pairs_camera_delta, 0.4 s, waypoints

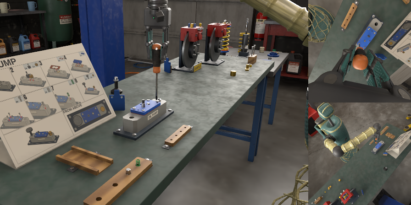R 10 -171 1020, -1 94 35, -97 -9 21, 31. Camera 453, 0 -93 -36

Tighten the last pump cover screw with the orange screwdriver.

position x=+2 y=+0 z=+0 rotation rx=+0.5 ry=-45.9 rz=-17.7 grip=-8
